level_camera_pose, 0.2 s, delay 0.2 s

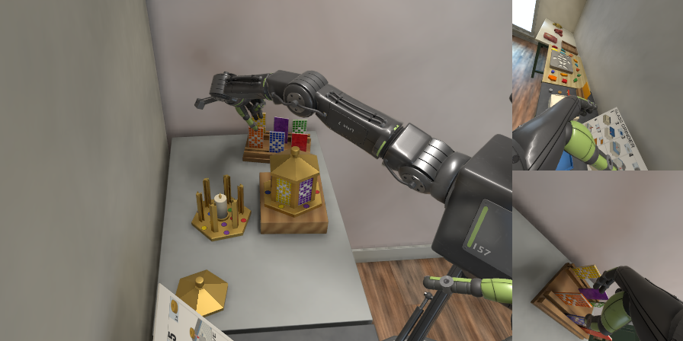R 1 844 1225, 48 88 -6, 13 0 99, 47, tips 15 16 125, 23 78 126, 6 78 125, -10 40 66, -22 39 60. L 228 508 301, -92 38 7, 1 -16 99, 96, tips 15 12 123, 21 -106 124, 4 -106 125, -13 -107 122, -28 -104 102. Base. Camera 985, 0 65 76, 100 0 0
R500711556548588494513500599047t500500500i500500500m500500500r500500500l500500500 L557627325408538507501484599096t500500500i500500500m500500500r500500500l500500500 B500500500

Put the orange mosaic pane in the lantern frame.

R500716556547588493513501599036t500505500i500493500m500495500
